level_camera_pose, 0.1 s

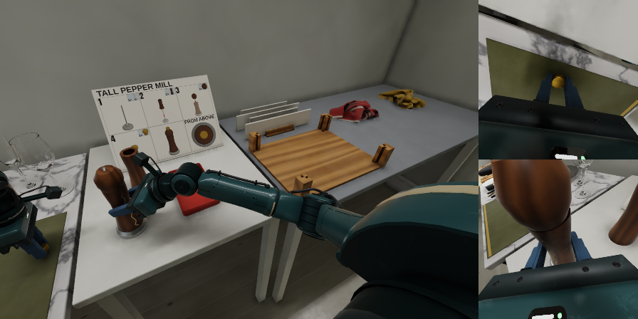R -304 416 363, -90 44 3, 4 0 100, 45. L -489 485 282, 0 100 -1, 53 -1 -85, 24. Base. Camera 511, 0 60 80, 100 0 0
R424604341410544503504500600045 L378621321500600499553499415024 B500500500

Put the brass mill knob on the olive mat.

R424604341410544503504500600036 L378621321500600499553499415064
